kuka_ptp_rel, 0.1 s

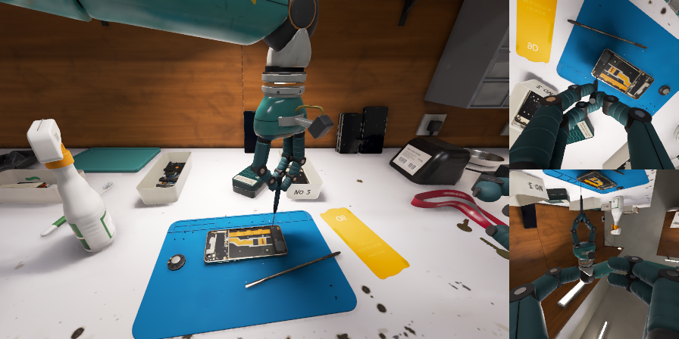R joints -15 49 3 120 -40 44 -5, 338 -223 932, 50 87 0, -87 50 -1, 33, tips 0 -26 130, 12 25 131, -12 24 131. L joints 93 22 -77 73 -96 83 -166, 487 -44 866, 0 0 -100, -55 84 0, 0, tips 0 9 145, 12 -7 147, -12 3 143. Torso joints 470. Base. Head -1 29. Camera 199 -1 1047, 88 -1 -48, -1 -100 0

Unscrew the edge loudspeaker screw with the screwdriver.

R: GRIP(33.7)
L: PTP_REL {A1 -0.04, A2 -0.16, A3 -0.05, A4 -0.19, A5 -0.05, A6 -0.07, A7 -0.04}
